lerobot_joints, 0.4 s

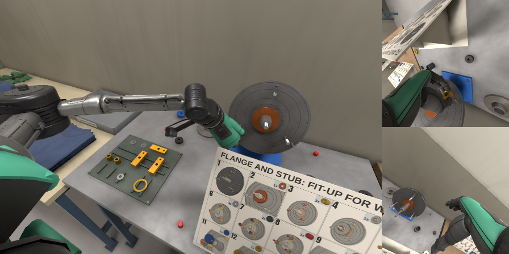R joints 126 35 -72 80 -95 106 -136, 473 -151 594, 0 0 -100, 100 0 0, 96, tips 15 -12 123, 21 106 124, 4 106 125, -13 107 122, -28 104 102. L joints 75 55 -80 121 62 -57 -72, 493 107 194, 83 7 -55, 31 76 57, 13, tips 16 -32 124, 23 -60 125, 5 -60 125, -10 -43 55, -22 -42 51. Torso joints 361. Base. Head 26 39. Camera 90 37 562, 68 33 -65, 43 -90 -1
{"right_j1.pos": 125.9, "right_j2.pos": 34.9, "right_j3.pos": -71.8, "right_j4.pos": 80.1, "right_j5.pos": -95.1, "right_j6.pos": 106.0, "right_j7.pos": -135.8, "right_grip.pos": 100, "right_thumb_x.pos": 14.9, "right_thumb_y.pos": -12.0, "right_thumb_z.pos": 123.1, "right_index_x.pos": 21.1, "right_index_y.pos": 105.6, "right_index_z.pos": 124.2, "right_middle_x.pos": 3.9, "right_middle_y.pos": 106.3, "right_middle_z.pos": 125.3, "right_ring_x.pos": -12.5, "right_ring_y.pos": 106.7, "right_ring_z.pos": 121.6, "right_little_x.pos": -28.1, "right_little_y.pos": 104.4, "right_little_z.pos": 102.2, "left_j1.pos": 75.0, "left_j2.pos": 55.5, "left_j3.pos": -80.4, "left_j4.pos": 120.6, "left_j5.pos": 62.0, "left_j6.pos": -56.6, "left_j7.pos": -72.2, "left_grip.pos": 13, "left_thumb_x.pos": 15.8, "left_thumb_y.pos": -31.9, "left_thumb_z.pos": 123.9, "left_index_x.pos": 23.5, "left_index_y.pos": -59.8, "left_index_z.pos": 125.5, "left_middle_x.pos": 5.3, "left_middle_y.pos": -59.6, "left_middle_z.pos": 125.0, "left_ring_x.pos": -10.0, "left_ring_y.pos": -43.3, "left_ring_z.pos": 55.4, "left_little_x.pos": -21.8, "left_little_y.pos": -41.7, "left_little_z.pos": 50.6, "t1.pos": 361.1, "forward.pos": 0.0, "left.pos": 0.0, "turn_left.pos": 0.0, "pan.pos": 25.6, "tilt.pos": 39.2}

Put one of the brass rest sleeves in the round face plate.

{"right_j1.pos": 125.9, "right_j2.pos": 34.9, "right_j3.pos": -71.8, "right_j4.pos": 80.2, "right_j5.pos": -95.1, "right_j6.pos": 106.0, "right_j7.pos": -135.8, "right_grip.pos": 100, "right_thumb_x.pos": 14.9, "right_thumb_y.pos": -12.0, "right_thumb_z.pos": 123.1, "right_index_x.pos": 21.1, "right_index_y.pos": 105.6, "right_index_z.pos": 124.3, "right_middle_x.pos": 3.9, "right_middle_y.pos": 106.3, "right_middle_z.pos": 125.3, "right_ring_x.pos": -12.6, "right_ring_y.pos": 106.7, "right_ring_z.pos": 121.6, "right_little_x.pos": -28.2, "right_little_y.pos": 104.3, "right_little_z.pos": 102.2, "left_j1.pos": 74.2, "left_j2.pos": 51.5, "left_j3.pos": -80.7, "left_j4.pos": 120.8, "left_j5.pos": 53.8, "left_j6.pos": -56.3, "left_j7.pos": -67.2, "left_grip.pos": 0, "left_thumb_x.pos": 16.8, "left_thumb_y.pos": -55.9, "left_thumb_z.pos": 114.9, "left_index_x.pos": 21.6, "left_index_y.pos": -47.2, "left_index_z.pos": 121.1, "left_middle_x.pos": 5.2, "left_middle_y.pos": -48.1, "left_middle_z.pos": 119.8, "left_ring_x.pos": -10.2, "left_ring_y.pos": -43.6, "left_ring_z.pos": 55.2, "left_little_x.pos": -21.2, "left_little_y.pos": -41.3, "left_little_z.pos": 51.5, "t1.pos": 361.1, "forward.pos": 0.0, "left.pos": 0.0, "turn_left.pos": 0.0, "pan.pos": 25.6, "tilt.pos": 39.2}
